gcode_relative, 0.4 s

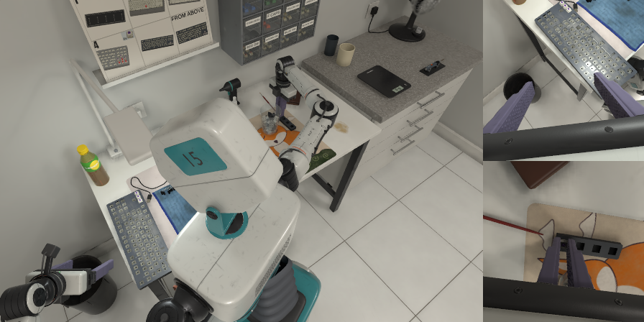R 308 -719 28, 0 0 -100, -94 35 0, 12. L 368 256 172, 33 -47 -82, -82 -57 0, 104. Base. Camera -165 268 1021, 36 -51 -78, -82 -57 -1

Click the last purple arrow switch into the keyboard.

T1 G91 G1 X-0.2 Y0.0 Z9.2 A0.0 B0.0 C0.0 S0.2
